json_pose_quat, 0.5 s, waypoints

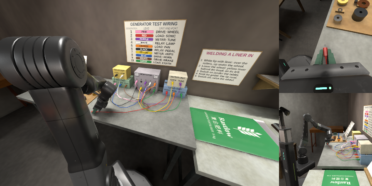R 458 -141 23, 39 47 -79, 77 -64 0, 15. Base. Head -42 34. Camera -104 -60 500, 61 -55 -57, -67 -74 0
{"arm": {"position": [0.458, -0.141, 0.023], "rotation": [0.140, -0.857, -0.399, -0.294], "gripper": 0.015}, "base": [0.000, 0.000, 0.000], "head": [-0.739, 0.601]}

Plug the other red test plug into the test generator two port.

{"arm": {"position": [0.441, -0.261, 0.077], "rotation": [0.052, -0.934, -0.149, -0.319], "gripper": 0.000}}
